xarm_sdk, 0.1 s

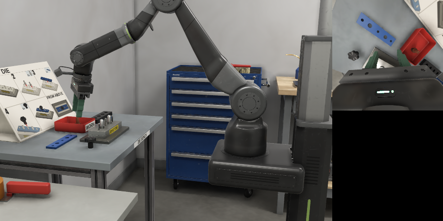R 693 18 112, 21 -3 -98, 65 -74 17, 54. Base. Camera 9 1271 428, 25 -94 -22, -97 -26 0
arm.set_servo_cartesian([692.8, 17.9, 111.7, 170.3, -7.9, 42.3])
arm.set_gripper_position(415)
base.move(0.0, 0.0, 0.0)

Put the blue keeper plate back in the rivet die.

arm.set_servo_cartesian([710.3, 42.0, 109.9, 171.0, -5.4, 50.7])
